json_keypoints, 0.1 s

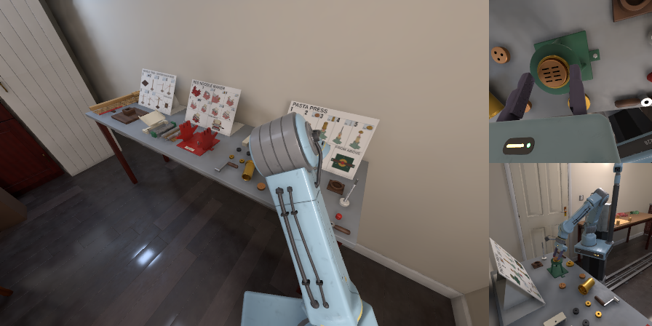R 606 -17 120, 42 -21 -88, -46 -89 0, 52. Base. Camera 24 194 642, 75 9 -65, 12 -99 0
{"arm": {"points": [555.1, 8.4, 225.4, 622.5, 15.2, 120.0, 589.4, -49.3, 119.6]}, "base": [0.0, 0.0, 0.000]}

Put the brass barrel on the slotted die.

{"arm": {"points": [551.0, 33.3, 237.4, 621.9, 37.6, 134.2, 588.9, -26.9, 134.1]}, "base": [-0.2, 0.0, 0.000]}
